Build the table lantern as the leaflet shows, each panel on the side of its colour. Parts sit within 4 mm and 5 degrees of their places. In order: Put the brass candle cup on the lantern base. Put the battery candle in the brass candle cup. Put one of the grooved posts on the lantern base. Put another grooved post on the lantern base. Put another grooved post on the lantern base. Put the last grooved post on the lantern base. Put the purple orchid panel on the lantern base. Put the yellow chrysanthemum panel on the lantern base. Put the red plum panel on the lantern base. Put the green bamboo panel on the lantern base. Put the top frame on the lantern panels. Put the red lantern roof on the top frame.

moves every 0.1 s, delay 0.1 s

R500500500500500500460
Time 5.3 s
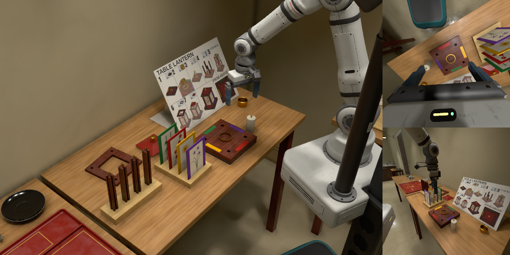C537 R550734599500600500412500453110e607613561

R501501505500500500460
R502503514500500500460
R504511526500500500464
R506520537
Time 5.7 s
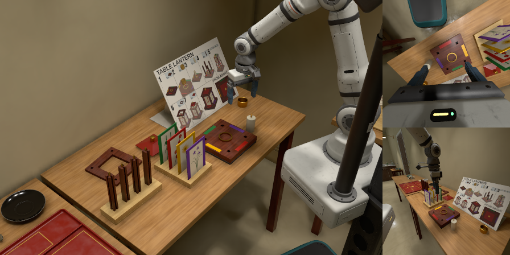C537 R551736603500600500412500453089e607614563

R507527546
R508529551
R509530553
R509530554
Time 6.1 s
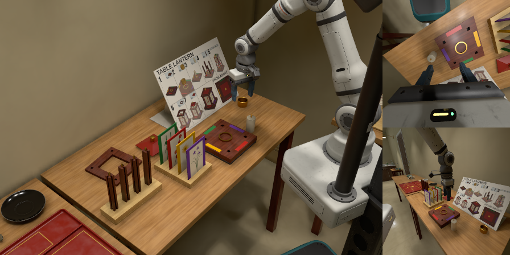C537 R554747623500600499412500453066e600620576

R509531554
R509531553
R509531553
R508531553
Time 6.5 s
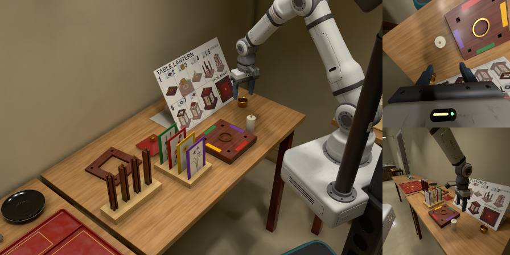C537 R558761647500600499412500453066e596632594

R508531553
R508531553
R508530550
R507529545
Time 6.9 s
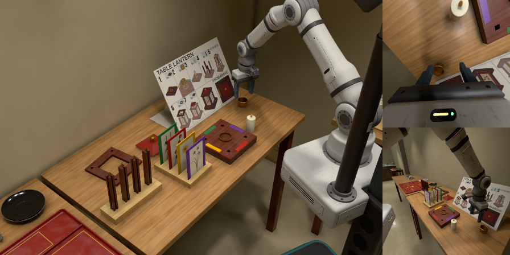C537 R561774670500600499412500453066e595648611

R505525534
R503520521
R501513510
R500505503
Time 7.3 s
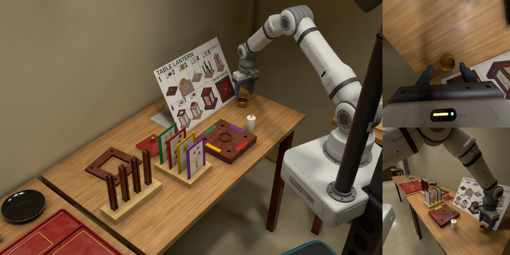C537 R563785683500600499412500453066e595663621

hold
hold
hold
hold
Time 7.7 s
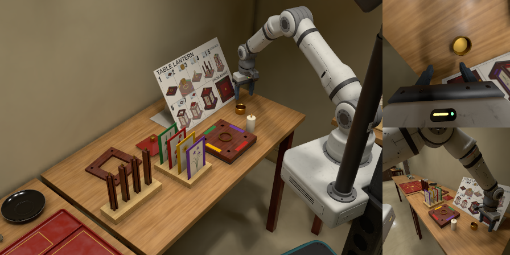C537 R563785683500600500412500453066e595664622

hold
hold
R499494495
R497489487
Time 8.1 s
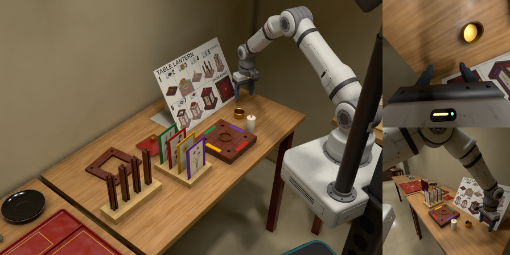C537 R563785683500600500412500453066e595664622

R493488474
R490491463
R489498459
R490506461
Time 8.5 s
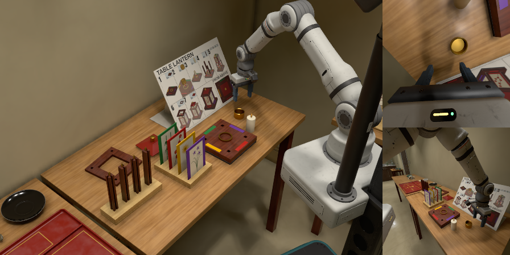C537 R560781670500600500412500453066e593656616

R493511472
R496511484
R499507493
R500502498
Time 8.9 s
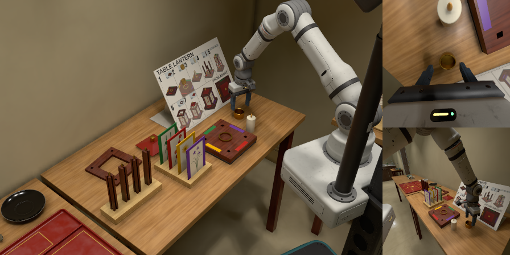C537 R557785660500600500412500453066e590653612

hold
hold
R499510499
R498519498
R498522498
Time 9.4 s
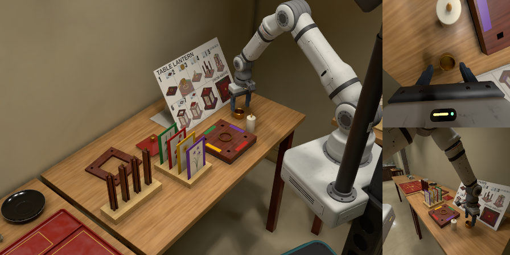C537 R557787660500600500412500453066e589655612

R499517499
R501510499
hold
R500500500
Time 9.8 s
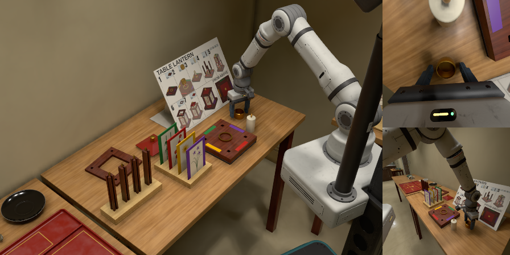C537 R557794659500600500412500453066e587660615

R500500500500500500471
R500500500
hold
hold
hold
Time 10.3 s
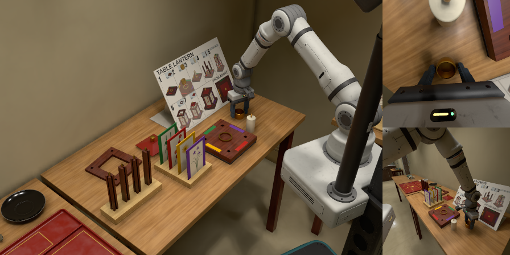C537 R557794659500600500412500453054e587660615

hold
hold
hold
R499491497
R497481491
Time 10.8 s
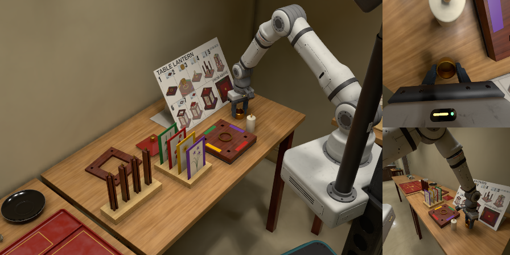C537 R557794659500600500412500453047e587660615

R491475477
R486473463
R481473452
R479474446
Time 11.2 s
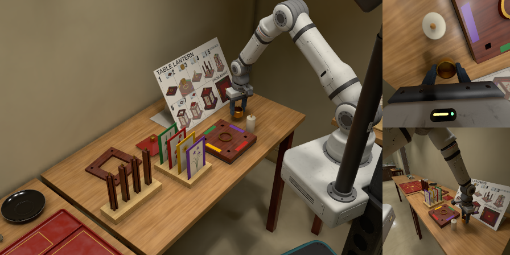C537 R553785650500600500412500453047e586651607

R478480442
R478487441
R479495444
R482502452500500501500
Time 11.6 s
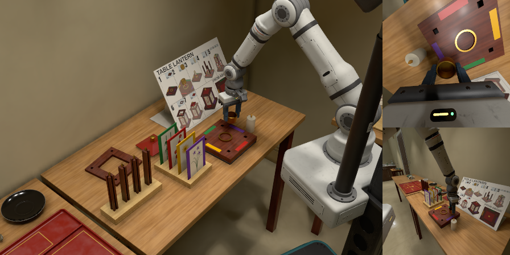C537 R544776625501600500412501453047e581640591

R488510468
R494513483
R498509494499500500500
hold
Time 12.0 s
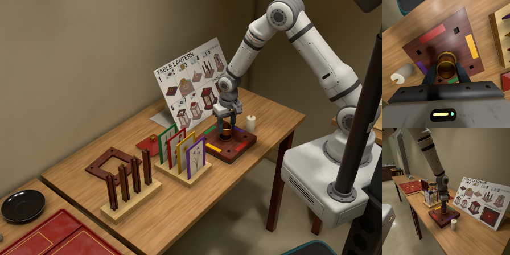C537 R539779610500600501412500453047e576640584

hold
hold
R500500500
R500502500
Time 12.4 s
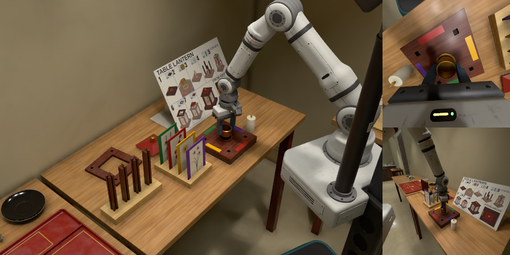C537 R538780610500600500412500453047e575640584

R500504500
R500505500
R501505501
R501505501
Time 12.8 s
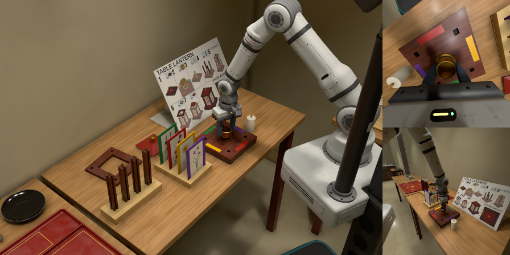C537 R538782610500600500412500453047e575641585

R500505500
R500505500
R500505500
R500505500
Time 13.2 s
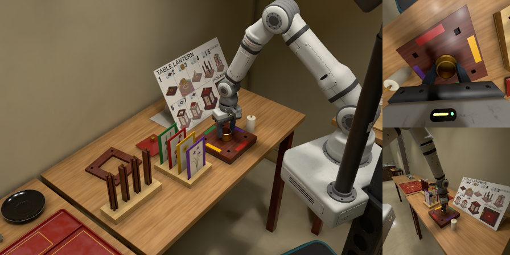C537 R539785610500600500412500453047e574643586

R500505500
hold
R500499500
hold
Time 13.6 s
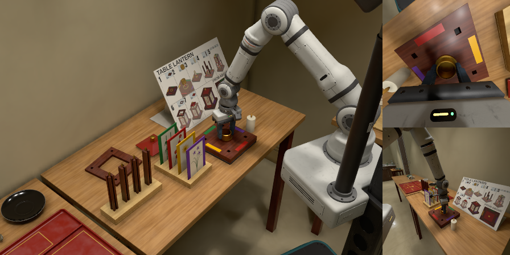C537 R539786610500600500412500453047e573644586

hold
hold
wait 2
R500500499500500500514
hold
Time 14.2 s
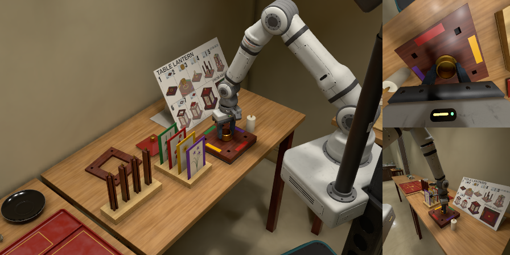C537 R539786610500600500412500453047e573644586

hold
hold
hold
hold
R501491500
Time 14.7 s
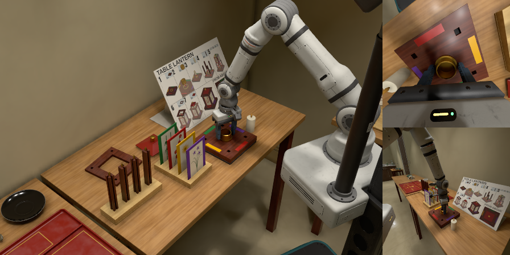C537 R538786610500600500412500453061e573644586

R501482501500500500496
R506478504500502500500
R512480508500504500500
R523482515500510500500
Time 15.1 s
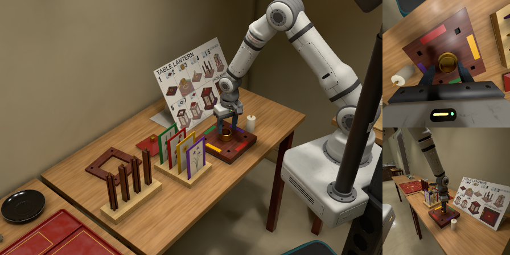C537 R540779611500600500411500455057e576640585

R533483523500516500500
R539483528500521500500
R541484530500523500500
R538489531500522500500
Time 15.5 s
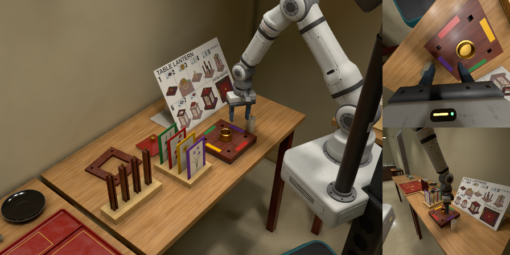C537 R554771622499600500402499479057e587633588

R532495530500519500500
R522503523500512499500
R512508515500506499500
R504506507
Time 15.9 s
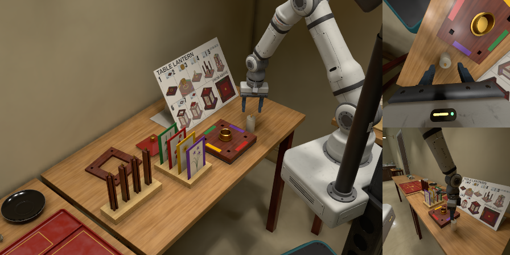C537 R567770633500600500400500502057e596632594

R502502502
hold
hold
R499510500501500500500
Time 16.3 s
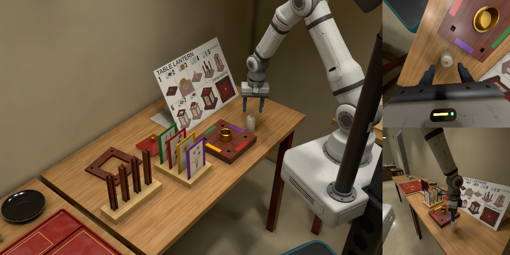C537 R567771634500600500400500503057e596633596

R499522500
R500530501
R500532501
R501528500
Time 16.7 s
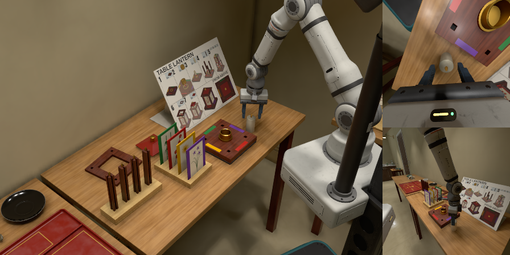C537 R567781634500600501400500503057e593638600

R500521500
R500511500
hold
hold
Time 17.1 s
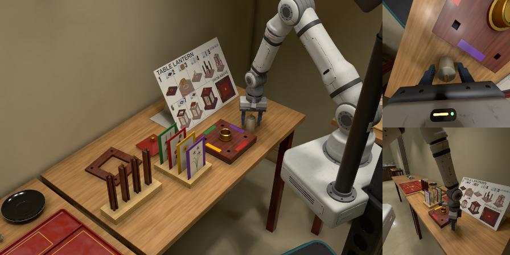C537 R567789634500600501400500503057e590645604

R500499500500500500471
hold
hold
hold
hold
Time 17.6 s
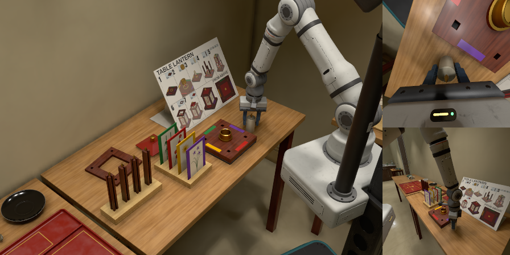C537 R567789634500600501400500503039e590645604

hold
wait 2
R499488499
R496475497
R486464489
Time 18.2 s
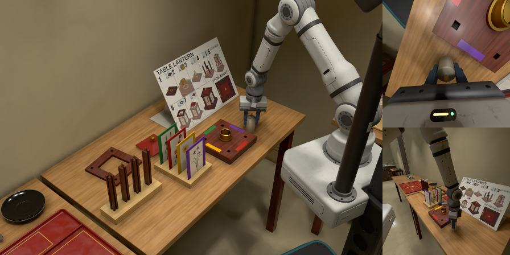C537 R567787634500600501400500503037e590643603

R474460480
R461466469
R455475461
R455484461
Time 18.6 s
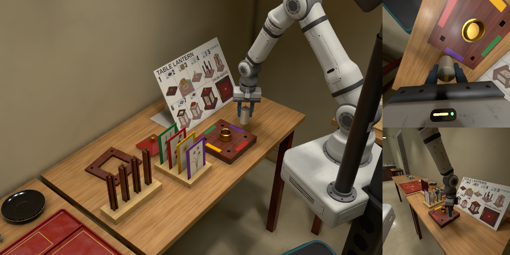C537 R557772626500600501400500503037e590633591

R460493465
R472503476
R485510488
R494508496
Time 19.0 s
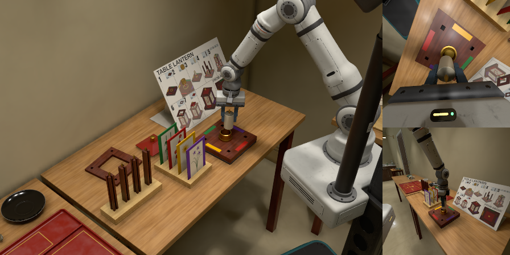C537 R540768611500600501400500503037e582632581

hold
hold
hold
R500500500499500500500
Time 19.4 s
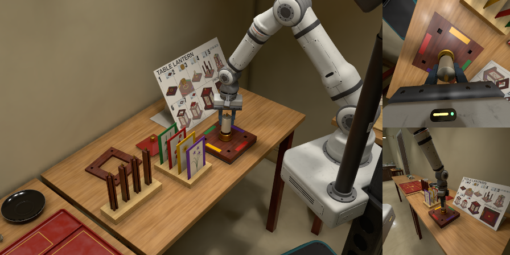C537 R539770610500600501400500503037e580634581

hold
R501501500
R501503500
R500505501
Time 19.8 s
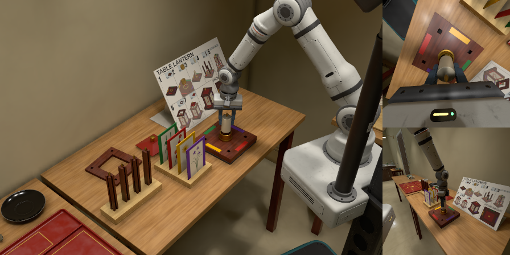C537 R539770610500600500400500503037e580634581

R500506501
R500505500
R501505499
R500505499
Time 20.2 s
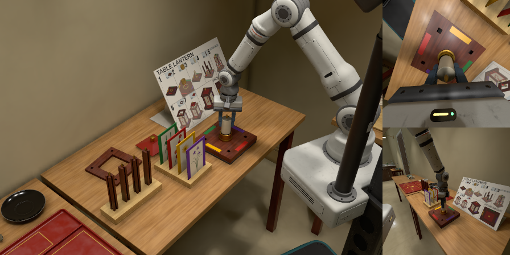C537 R539773611500600500400500503037e579636582

R500505500
R500505500
R500505500
R500506500
